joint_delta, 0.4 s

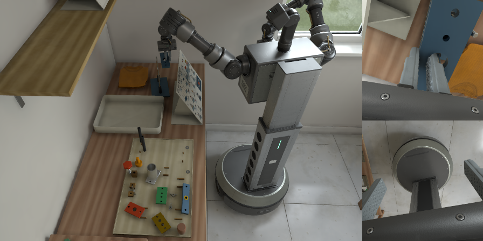R joints 123 11 -110 130 -59 17 -153, 377 -87 994, 0 0 -100, 0 -100 0, 110. L joints -18 132 1 107 -56 32 121, 415 542 1052, 0 -1 -100, 6 100 -1, 12. Torso joints 700. Base. Camera -1050 735 2063, 67 -12 -73, -20 -98 -2

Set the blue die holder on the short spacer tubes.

R500500500499500500499500 L480501496467505507476496 B500500500
